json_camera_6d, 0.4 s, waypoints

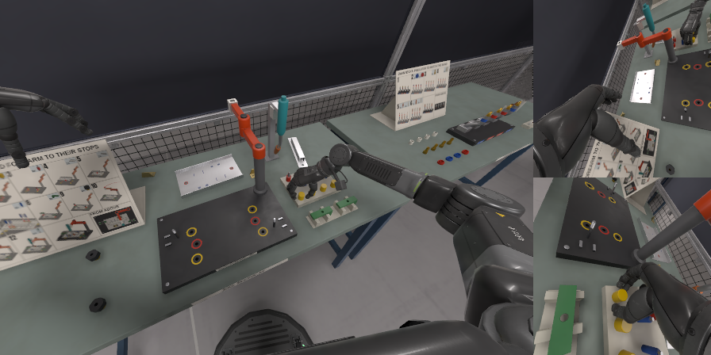R 130 68 727, 0 68 74, -99 -8 7, 32, tips 15 23 124, 24 71 126, 6 70 125, -10 40 66, -21 39 59. L -428 -68 394, 0 68 74, -44 66 -61, 96, tips 15 12 123, 21 -106 124, 4 -106 125, -13 -107 122, -28 -104 102. Base. Head -9 47. Camera 614, 0 -68 -73
{"right": {"position": [0.130, 0.068, 0.727], "rotation": [-0.104, 0.731, -0.675, -0.995, -0.078, 0.068], "gripper": 0.032, "thumb": [0.015, 0.023, 0.124], "index": [0.024, 0.071, 0.126], "middle": [0.006, 0.070, 0.125], "ring": [-0.010, 0.040, 0.066], "little": [-0.021, 0.039, 0.059]}, "left": {"position": [-0.428, -0.068, 0.394], "rotation": [0.898, 0.324, -0.298, -0.441, 0.660, -0.609], "gripper": 0.096, "thumb": [0.015, 0.012, 0.123], "index": [0.021, -0.106, 0.124], "middle": [0.004, -0.106, 0.125], "ring": [-0.013, -0.107, 0.122], "little": [-0.028, -0.104, 0.102]}, "base": [0.000, 0.000, 0.000], "head": [-0.155, 0.819]}

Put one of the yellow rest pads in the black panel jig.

{"right": {"position": [0.131, 0.066, 0.724], "rotation": [-0.096, 0.731, -0.675, -0.995, -0.071, 0.064], "gripper": 0.019, "thumb": [0.015, 0.031, 0.125], "index": [0.024, 0.062, 0.126], "middle": [0.006, 0.062, 0.126], "ring": [-0.010, 0.040, 0.066], "little": [-0.021, 0.039, 0.060]}, "left": {"position": [-0.428, -0.068, 0.394], "rotation": [0.898, 0.324, -0.298, -0.441, 0.661, -0.607], "gripper": 0.096, "thumb": [0.015, 0.012, 0.123], "index": [0.021, -0.106, 0.124], "middle": [0.004, -0.106, 0.125], "ring": [-0.013, -0.107, 0.122], "little": [-0.028, -0.104, 0.102]}, "base": [0.000, 0.000, 0.000], "head": [-0.155, 0.819]}
